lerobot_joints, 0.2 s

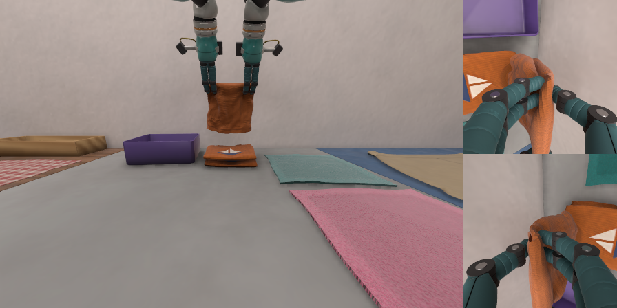R joints 126 37 -71 58 71 -79 -132, 748 -57 236, 58 0 -82, -82 -1 -58, 2, tips 0 -15 146, 12 4 147, -12 5 146. L joints 127 40 -74 61 -107 79 51, 741 68 237, 57 1 -82, 82 1 57, 3, tips 0 17 145, 12 -2 146, -12 -4 146. Torso joints 380. Base. Head 0 14. Camera 188 0 153, 97 0 -25, 0 -100 0
{"right_j1.pos": 125.8, "right_j2.pos": 37.5, "right_j3.pos": -71.1, "right_j4.pos": 57.8, "right_j5.pos": 70.7, "right_j6.pos": -78.9, "right_j7.pos": -131.6, "right_grip.pos": 2, "right_thumb_x.pos": 0.0, "right_thumb_y.pos": -14.9, "right_thumb_z.pos": 145.8, "right_index_x.pos": 11.5, "right_index_y.pos": 4.2, "right_index_z.pos": 146.7, "right_middle_x.pos": -11.5, "right_middle_y.pos": 4.8, "right_middle_z.pos": 146.5, "left_j1.pos": 126.9, "left_j2.pos": 40.0, "left_j3.pos": -73.8, "left_j4.pos": 61.0, "left_j5.pos": -107.2, "left_j6.pos": 79.1, "left_j7.pos": 51.2, "left_grip.pos": 3, "left_thumb_x.pos": 0.0, "left_thumb_y.pos": 17.5, "left_thumb_z.pos": 145.2, "left_index_x.pos": 11.5, "left_index_y.pos": -2.3, "left_index_z.pos": 146.4, "left_middle_x.pos": -11.5, "left_middle_y.pos": -3.6, "left_middle_z.pos": 145.8, "t1.pos": 379.9, "forward.pos": 0.0, "left.pos": 0.0, "turn_left.pos": 0.0, "pan.pos": 0.1, "tilt.pos": 14.3}

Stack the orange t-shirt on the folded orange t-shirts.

{"right_j1.pos": 124.8, "right_j2.pos": 35.7, "right_j3.pos": -71.3, "right_j4.pos": 53.6, "right_j5.pos": 68.5, "right_j6.pos": -74.6, "right_j7.pos": -133.2, "right_grip.pos": 0, "right_thumb_x.pos": 0.0, "right_thumb_y.pos": 16.1, "right_thumb_z.pos": 128.5, "right_index_x.pos": 11.5, "right_index_y.pos": -18.6, "right_index_z.pos": 133.1, "right_middle_x.pos": -11.5, "right_middle_y.pos": -17.8, "right_middle_z.pos": 133.6, "left_j1.pos": 126.0, "left_j2.pos": 37.8, "left_j3.pos": -74.4, "left_j4.pos": 56.1, "left_j5.pos": -109.2, "left_j6.pos": 75.3, "left_j7.pos": 49.3, "left_grip.pos": 0, "left_thumb_x.pos": 0.0, "left_thumb_y.pos": -12.4, "left_thumb_z.pos": 129.0, "left_index_x.pos": 11.5, "left_index_y.pos": 20.7, "left_index_z.pos": 132.8, "left_middle_x.pos": -11.5, "left_middle_y.pos": 17.6, "left_middle_z.pos": 133.4, "t1.pos": 379.9, "forward.pos": 0.0, "left.pos": 0.1, "turn_left.pos": 0.0, "pan.pos": 0.1, "tilt.pos": 14.3}
